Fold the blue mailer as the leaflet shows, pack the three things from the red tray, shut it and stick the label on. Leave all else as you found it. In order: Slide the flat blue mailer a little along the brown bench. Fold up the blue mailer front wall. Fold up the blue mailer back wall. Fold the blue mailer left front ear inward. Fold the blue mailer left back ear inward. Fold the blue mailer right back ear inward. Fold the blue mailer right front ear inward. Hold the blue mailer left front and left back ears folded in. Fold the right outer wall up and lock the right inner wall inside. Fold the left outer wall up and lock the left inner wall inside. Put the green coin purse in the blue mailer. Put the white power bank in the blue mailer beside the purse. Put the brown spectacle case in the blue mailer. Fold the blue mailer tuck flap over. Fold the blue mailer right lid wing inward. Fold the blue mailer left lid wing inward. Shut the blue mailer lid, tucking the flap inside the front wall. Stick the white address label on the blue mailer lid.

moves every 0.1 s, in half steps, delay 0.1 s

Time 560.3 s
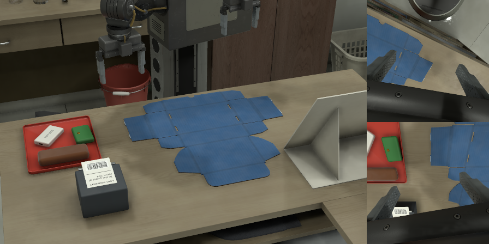C534 R455711622500600500587500549110e415630670 L545711702500600500587500550110e603629725

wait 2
R502500500500496498500
R504502500500492494500
R508504502500488490500
R510504502502482486500e486506506
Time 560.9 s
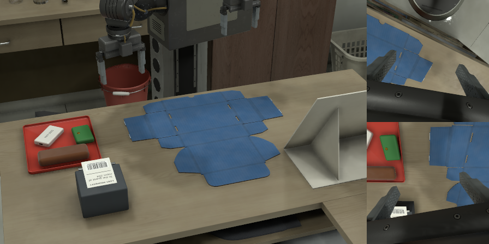C534 R456711622502600500585498552110e414631670 L545711701500600500587500550110e603629725

R514506502502476484500e484506508
R518506502501470480500e478510507
R524506505499464474500e468518509
R526502507497458470500e464522511
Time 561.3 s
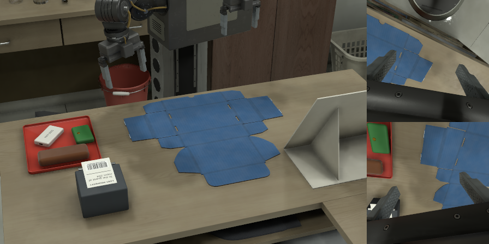C534 R459712623514599503573488567110e410633671 L545711701500600500587500550110e603629725

R528502507495452466500e462526511
R534498509491448462500e460530511
R536494511487444458500e458534511
R538490513481440453500e454540513
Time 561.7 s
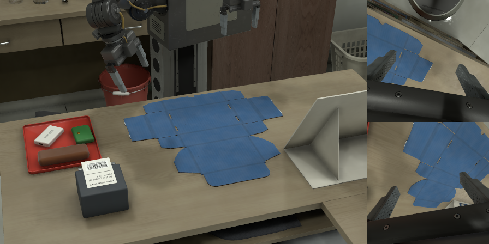C534 R465712624536593507542477588110e403637673 L545711701500600500587500550110e603629725

R540486515475436449500e454544511
R542480517467432447500e454548511
R539472521461430443500e456554509
R539466525456430437500e456560509
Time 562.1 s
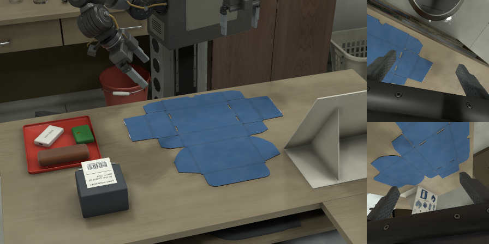C534 R473709627562577514491489599110e394645675 L545711701500600500587500550110e603629725

R535462529448432433500e458566507
R531456533440432428500e460568505
R525454535432436426500e464572503
R519454535426440424500e470580497
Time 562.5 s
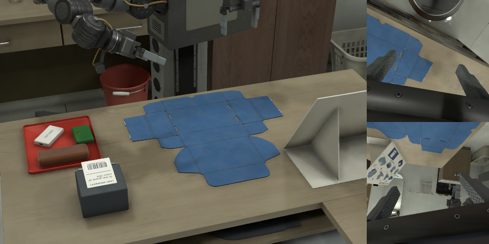C534 R480701633583550526452538579110e386658677 L545711701500600500587500550110e603629725

R513456536422446420500e474584495
R509460532420454418500
R507468528418464416500
R512478516422476420500e495600480
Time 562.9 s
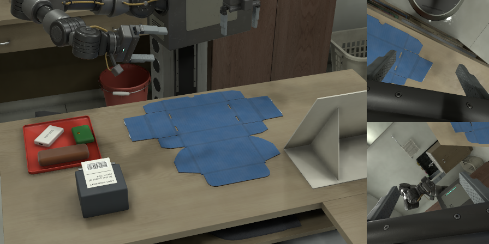C534 R482692640590518539471592526110e380674676 L545711701500600500587500550110e603629725

R522492501430488428500e503602472
R540508485444498440500e517604462
R559524472457506457500e531590453
R575534468469508475500e541572449
